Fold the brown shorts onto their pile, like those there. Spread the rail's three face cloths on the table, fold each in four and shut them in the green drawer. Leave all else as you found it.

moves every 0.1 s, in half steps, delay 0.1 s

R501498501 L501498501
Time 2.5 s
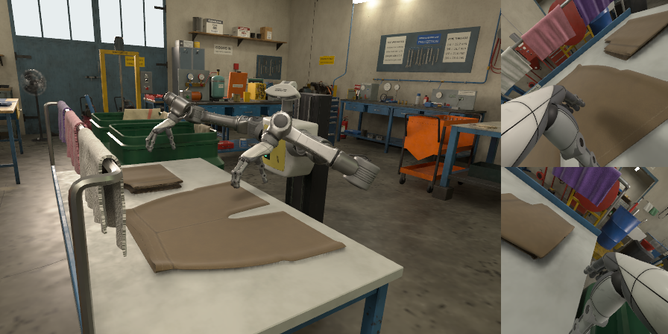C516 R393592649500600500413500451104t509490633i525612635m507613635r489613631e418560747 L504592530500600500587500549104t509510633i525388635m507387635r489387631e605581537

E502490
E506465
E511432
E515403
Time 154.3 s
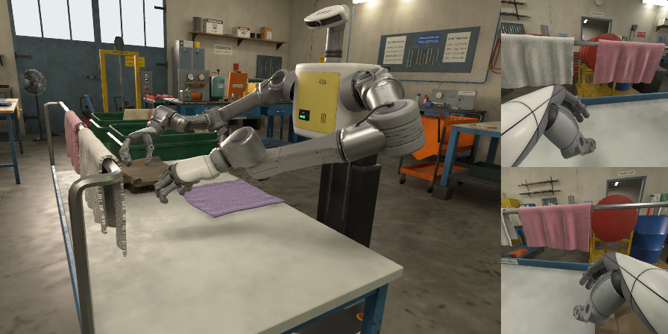C516 R400577527519578441412487455039t514523634i525578635m507579636r489579631e455553647 L449576450453578541577514562040t514477634i525421636m507421635r488421631e577524423

B544493500
B537494500
B528496500
B516498500
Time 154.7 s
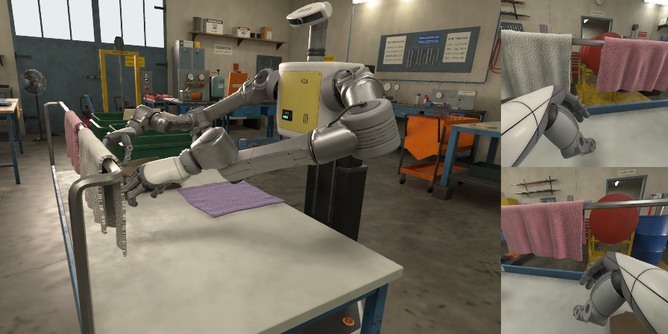C516 R386577520519578441412487455039t514523634i525578635m507579636r489579631e440553641 L434576444453578541577513562040t514477634i525421636m507421635r488421631e563524417

R508494502499500502500
hold
hold
hold
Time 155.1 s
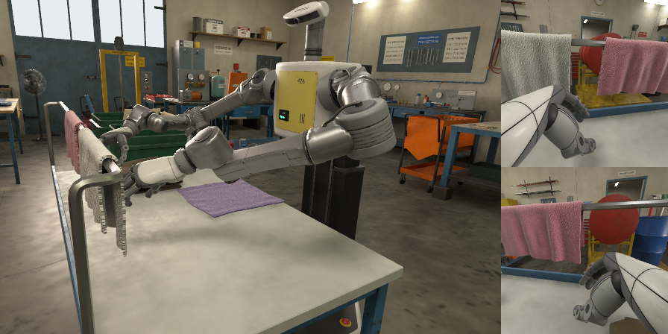C516 R386576520518578440412486455039t514523634i525578635m507579636r489579631e439553640 L434575444452578541577514562040t514477634i525421636m507421635r488421631e562524416

hold
hold
hold
hold
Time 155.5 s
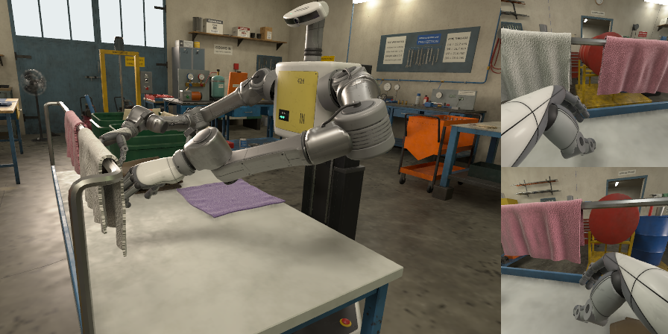C516 R385577519518578440412486455039t514523634i525578635m507579636r489579631e439553640 L433575443453578541577514562040t514477634i525421636m507421635r488421631e562524416

hold
hold
R496500498 L496500503
R494502494 L492502502
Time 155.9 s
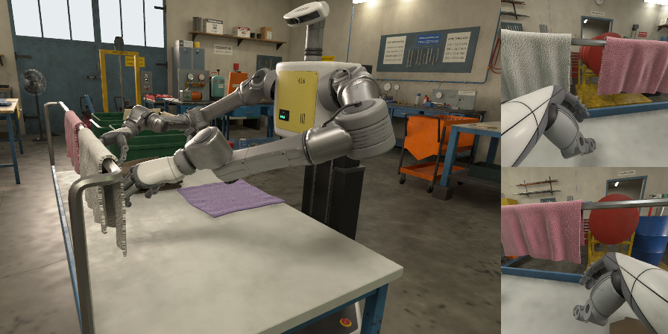C516 R385577519518578440412486455039t514523634i525578635m507579636r489579631e439553640 L433575443453578541577514562040t514477634i525421636m507421635r488421631e561524416

R492504493 L487504502
R490506493 L485504503
R486506492 L483504502
R485506490 L482504504
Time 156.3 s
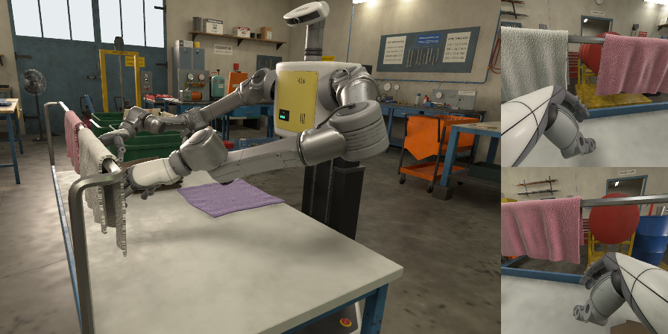C516 R382578518519578440412487455039t514523634i525578635m507579636r489579631e438553637 L430577444453578541577514562040t514477634i525421636m507421635r488421631e558526417

R483506489 L481504501
R482506488 L478504499
R480504487 L476502498
R480504487 L477502497
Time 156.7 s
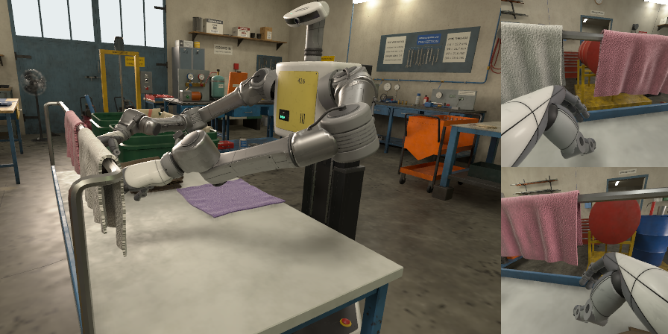C516 R378580515519578440412487455039t514523634i525578635m507579636r489579631e437553633 L425578443453578541577514562040t514477634i525421636m507421635r488421631e554527419

R479502484 L477500492
R477500483 L476498489
R474498481 L474498486
R472496480 L472498485
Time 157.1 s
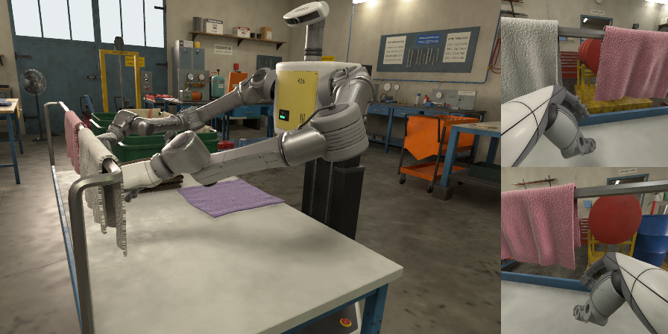C516 R372581511519578440412487455039t514523634i525578635m507579636r489579631e434551628 L419578441453578541577514562040t514477634i525421636m507421635r488421631e549526420

R475496480 L473496483500498500500
R479494480 L475494487
R487490482 L480490496
R496486482 L485484503e476486507
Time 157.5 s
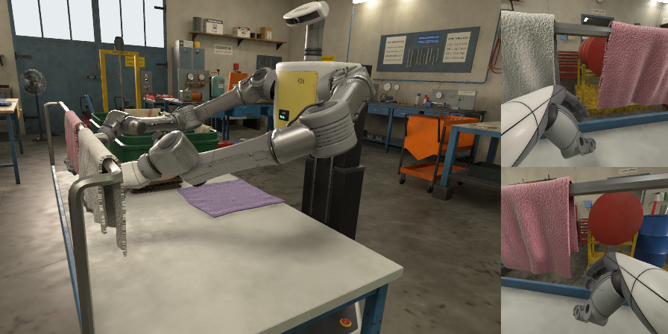C516 R367580507519578440412487455039t514523634i525578635m507579636r489579631e433550623 L414578439453578541577513563040t514477634i525421636m507421635r488421631e545525422

R504480480497500501500 L486478513e476482507
R510476478 L486476517e480484507
R513474480 L487476520e477488508
R514476483 L491478518e483490507
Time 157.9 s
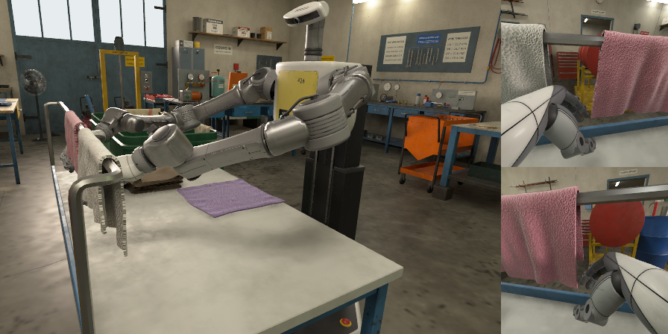C516 R368576502519577440412486455039t514523634i525578635m507579636r489579631e432549618 L410573442452578541577513563040t514477634i525421636m507421635r488421631e540522423

R511478483 L491478516e483490507
R511480483 L494478515e481488506
R512480486 L494480515e486488506
R511480488 L495484513e486490506
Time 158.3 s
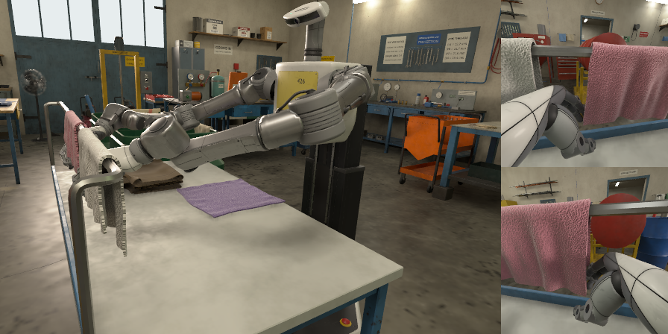C516 R370573499519577440412486455039t514523634i525578635m507579636r489579631e431548617 L408570444452578541577513563040t514477634i525421636m507421635r488421631e539520423

R510482490 L495484513
R512486491 L496486512
R509486491 L497486510
R508488493 L498488508
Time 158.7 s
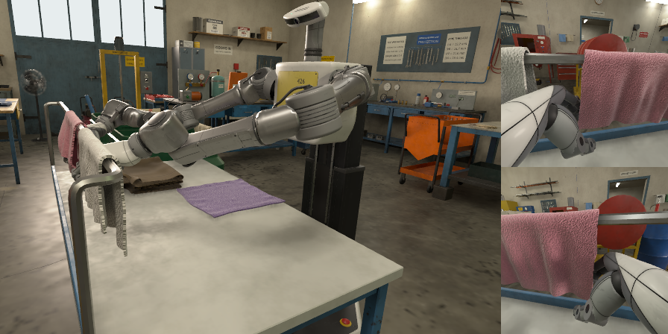C516 R372569497519577439412486455039t514523634i525578635m507579636r489579631e431548615 L407567447452578541577514563040t514477634i525421636m507421635r488421631e537517424

hold
L501496503
hold
hold
